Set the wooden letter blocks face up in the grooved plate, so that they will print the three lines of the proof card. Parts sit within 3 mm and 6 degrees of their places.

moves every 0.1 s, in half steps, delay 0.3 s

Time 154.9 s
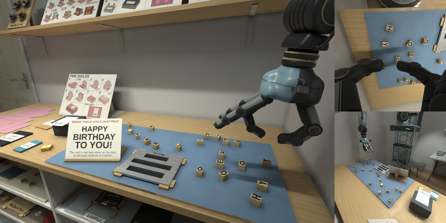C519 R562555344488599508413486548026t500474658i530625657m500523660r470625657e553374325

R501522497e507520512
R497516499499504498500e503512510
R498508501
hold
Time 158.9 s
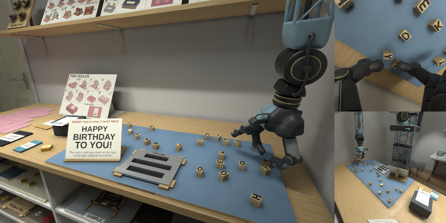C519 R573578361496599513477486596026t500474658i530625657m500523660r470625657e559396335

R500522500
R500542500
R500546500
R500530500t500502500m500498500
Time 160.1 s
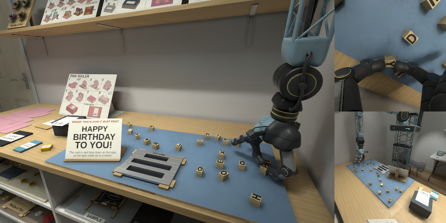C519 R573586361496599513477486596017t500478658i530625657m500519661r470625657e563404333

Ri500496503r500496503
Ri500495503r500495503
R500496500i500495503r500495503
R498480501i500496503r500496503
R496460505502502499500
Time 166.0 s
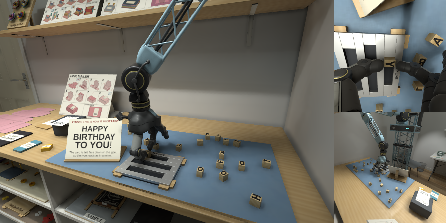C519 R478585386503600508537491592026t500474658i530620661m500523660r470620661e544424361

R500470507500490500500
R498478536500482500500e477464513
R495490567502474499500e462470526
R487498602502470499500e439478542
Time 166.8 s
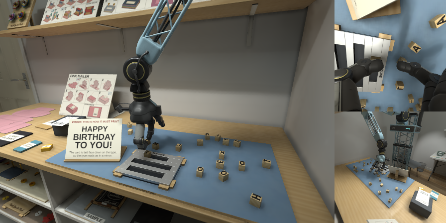C519 R476579401502599510518490598027t500474658i530625657m500523660r470625657e531414369

R427498593504466500500
R413500578504468500500
R402500563504472500500
R386500547503478501500
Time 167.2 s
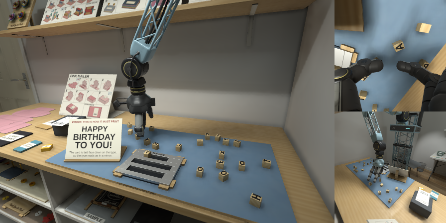C519 R463579428498599512492488599027t500474658i530625657m500523660r470625657e518417378

R375498535503484501500
R368500518
R368500507
R393500499
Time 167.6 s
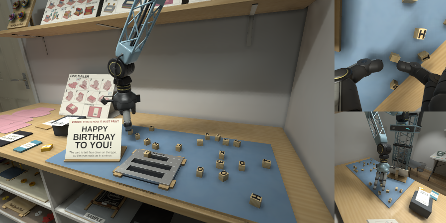C519 R441579438496599513476487596027t500474658i530625657m500523660r470625657e504422385

R427500493
R466498497
R487498498
hold
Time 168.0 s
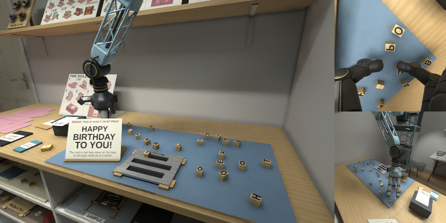C519 R420579439497599513475487596027t500474658i530625657m500523660r470625657e488425390

hold
R501520497500502500500
R501536497500506500500
R499540498
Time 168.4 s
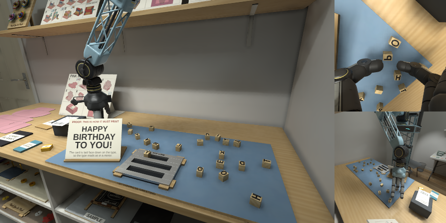C519 R417579439496599513475486596027t500474658i530625657m500523660r470625657e487425390

R500526500t500502500m500498500
Rt500505500m500495500
Rt500505500m500495500
Rt500504500m500495500
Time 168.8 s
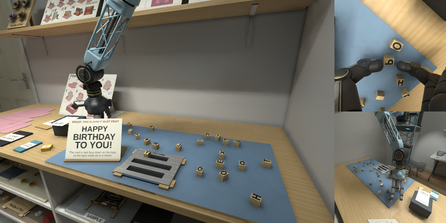C519 R417585438497599513478486596027t500474658i530625657m500523660r470625657e485430391

Rt500503500m500496500
Rt500499500m500498499
Ri500497502m500497498r500497502
R500502500i500495504r500495504
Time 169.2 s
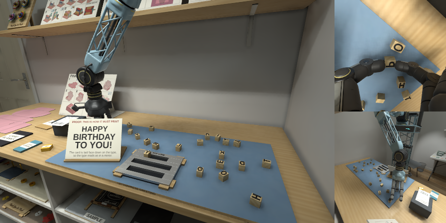C519 R417586438497599513478486596017t500478658i530625657m500519661r470625657e485430391

Rt500502499i500494505m500497499r500494505
Ri500494505r500494505
Ri500494505r500494505
R500498500i500495504r500495504
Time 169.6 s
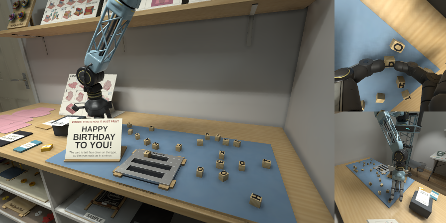C519 R417586438497599513478486596017t500477658i530620661m500518660r470620661e485430391

R500480500
R503456501500502500500
R507426500500504500500
R518414499500506500500
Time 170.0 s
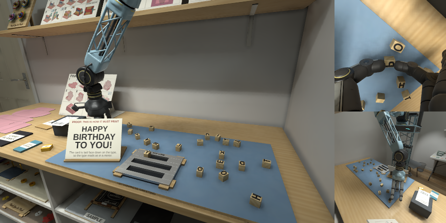C519 R417585438497599513478486596017t500478658i530614666m500518660r470614666e485429391

R547426505500512500500
R583452503500520500500e562454476
R616478498500528500500e580468470
R635492490503532501500e581472468
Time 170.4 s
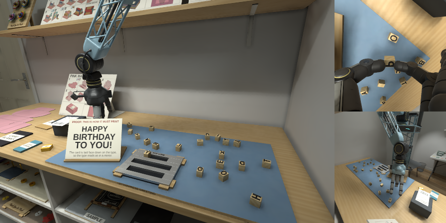C519 R421570439497599515482485597016t500478658i530613666m500517660r470613666e491416388

R634500476503532501500
R624500463502532499500
R612500450502532499500
R602500437502532499500
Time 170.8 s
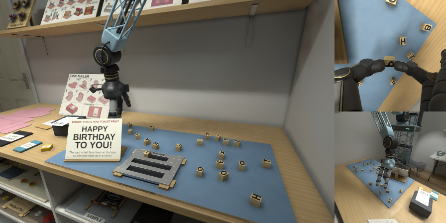C519 R447567437500599516503484599016t500478658i530613666m500517660r470613666e506410382

R591500422502532499500e559474462
R580500410502530499500e564480459
R567500395500522500500e566486455
R558500384499516498500e570492453
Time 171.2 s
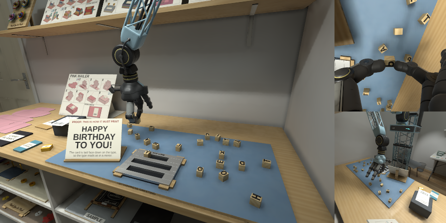C519 R468567424504598517525482595016t500478658i530613666m500517660r470613666e518403374

R545510373e573508451
R532522371e575528454
R520548390
R511564420500500500500
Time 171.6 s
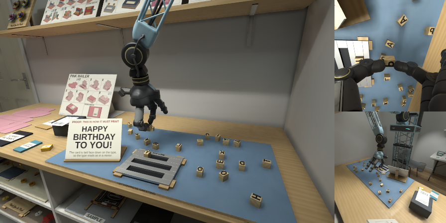C519 R481567401507598517537481591016t500478658i530613666m500517660r470613666e533402364

R505566456
R501548481
R501524497
hold
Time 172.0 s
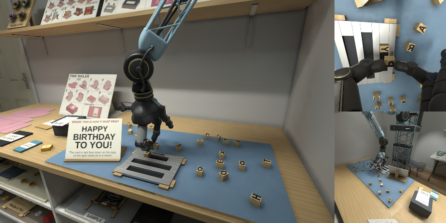C519 R484578384507598517537481591016t500478658i530613666m500517660r470613666e544415359

hold
hold
R498500501
R495504503501502502500
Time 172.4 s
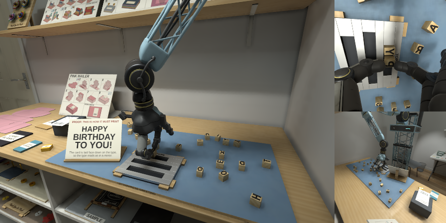C519 R484582383507598517537482591016t500478658i530613666m500517660r470613666e544418360

R495506503
R496508500e505516497
R496506500
R495504499
R497504499498500501500
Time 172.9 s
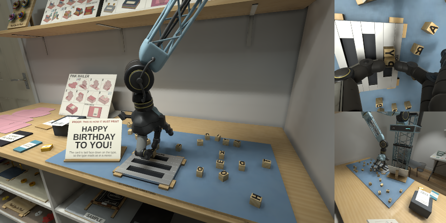C519 R483583384506598518538481591016t500478658i530613666m500517660r470613666e544420360

R500506500493500504500
R502508503489498504500
R500506504487498505500
R500504504489500504500
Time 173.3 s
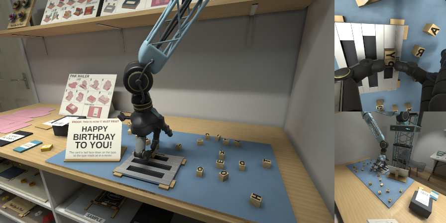C519 R482584384506598517538482591016t500478658i530613666m500517660r470613666e544421361

hold
hold
hold
R500502500t500501500m500499500
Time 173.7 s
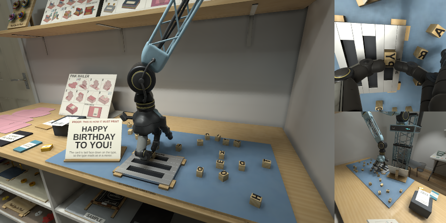C519 R482585384502600509538491592017t500478658i530613666m500518660r470613666e539417364

Rt500500499m500499500
Rt500499500m500501500
hold
Rt500498500m500502500
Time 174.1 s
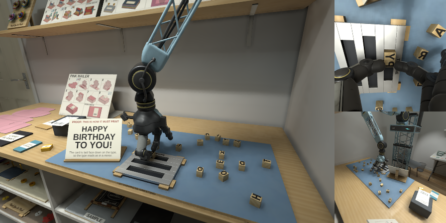C519 R482585384502600509538491592019t500477657i530613666m500519660r470613666e539417364

Rt500498500m500502500
Rt500496500m500504500
Rt500497500i500505496m500505500r500505496
Rt500499501i500508494r500508494
R500496500i500509493m500502500r500509493
R500488500i500506495r500506495
R500478500500492500500i500503497r500503497
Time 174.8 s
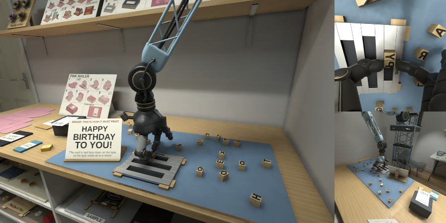C519 R482585384502600509538491592026t500474658i530617663m500523660r470617663e539417364

R502470503500474500500i500502498r500502498e485460502
R508474518502452499500i500503497r500503497
R519486542502428499500i500504496r500504496
R527496563502418499500
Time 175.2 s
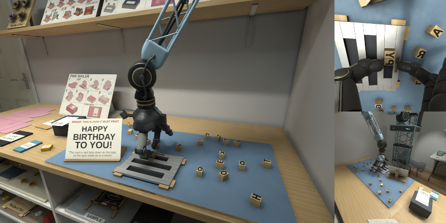C519 R483580385501600509527491596026t500474658i530621660m500524660r470621660e537412364

R525498571502428499500i500504496r500504496
R520498567503440501500i500505496r500505496e402464542
R517498566501446502500e401476541
R516500567500448500500i500503497r500503497e387482544
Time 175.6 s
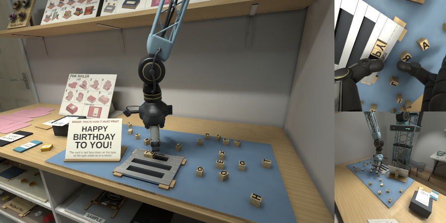C519 R487580395497599510480489597026t500474658i530621660m500524660r470621660e521401372

R508500569502448499500e380490544
R502498568502446499500e390502538
R501498566502444499500e413510529
R495500576503440501500e421520527
